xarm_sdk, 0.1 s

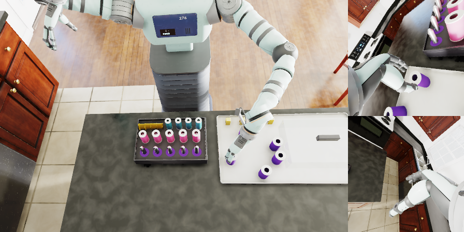R 327 -357 466, 0 0 -100, 83 -56 0, 81, tips 13 -10 103, 18 89 104, 3 90 105. L 614 218 101, 0 0 -100, -77 64 0, 47, tips 12 -10 105, 17 -70 105, 3 -69 106. Base. Camera 952 82 1046, -47 -9 -88, -2 100 -10
right.set_servo_cartesian([327.2, -357.0, 465.8, -179.9, -0.1, 55.7])
right.set_gripper_position(850)
right.move_thumb(12.6, -10.3, 103.3)
right.move_index(17.8, 89.0, 104.3)
right.move_middle(3.4, 89.6, 105.3)
left.set_servo_cartesian([613.7, 218.0, 101.0, 179.8, 0.0, -129.6])
left.set_gripper_position(497)
left.move_thumb(12.3, -9.7, 104.5)
left.move_index(17.5, -69.6, 105.4)
left.move_middle(3.4, -69.3, 105.6)
base.move(0.0, 0.0, 0.0)

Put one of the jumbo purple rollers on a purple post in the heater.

right.set_servo_cartesian([327.2, -356.9, 465.8, -179.9, -0.1, 55.7])
left.set_servo_cartesian([613.8, 217.5, 99.5, 179.8, 0.1, -129.5])
left.set_gripper_position(502)
left.move_thumb(12.4, -9.3, 104.5)
left.move_index(17.4, -69.8, 105.4)
left.move_middle(3.4, -69.5, 105.6)
base.move(0.0, -0.1, 0.0)
